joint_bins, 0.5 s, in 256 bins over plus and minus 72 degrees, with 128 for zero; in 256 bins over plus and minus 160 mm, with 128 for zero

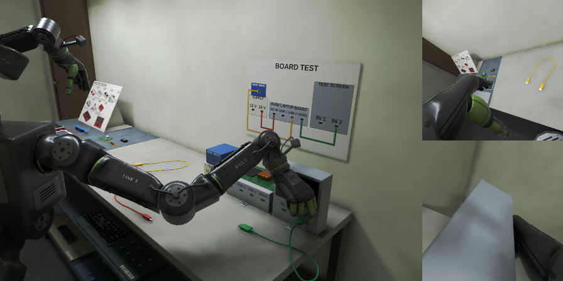R joints -36 67 74 69 19 -102 80, 101 -840 61, 8 -11 -99, -74 -68 2, 27, tips 14 26 125, 23 68 126, 6 68 126, -10 41 65, -21 39 58. L joints 137 6 -78 88 100 -103 84, 354 -68 358, 0 0 -100, -100 0 0, 96, tips 15 12 123, 21 -106 124, 4 -106 125, -13 -107 122, -28 -104 102. Torso joints 326. Base. Camera -656 -697 521, 94 13 -31, 14 -99 0

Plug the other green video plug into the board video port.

118 117 158 156 121 107 111 72 128 128 128 128 128 128 128 128 128 128 127 129 128 128 129 128 128 128 128 128 128 128 255 128 128 128 128 128 128 128 128 128 128 128 128 128 128 128 128 128 128 128
